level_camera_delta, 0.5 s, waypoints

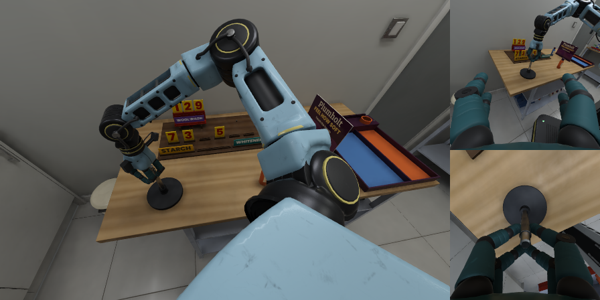R -247 457 303, 0 100 0, 94 0 -35, 9, tips 18 -12 130, 19 13 131, -19 5 128, -19 -5 128. L -478 313 -55, 40 26 88, 91 -18 -36, 112, tips 19 66 131, 19 -66 131, -19 -66 131, -19 66 131. Base. Head -54 47. Camera 1427, 0 73 68, 100 0 0

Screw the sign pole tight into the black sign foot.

R495499502500542500491t501525486i500462473m500472479r500528479 L500500500500500500500 B500500500 E500500
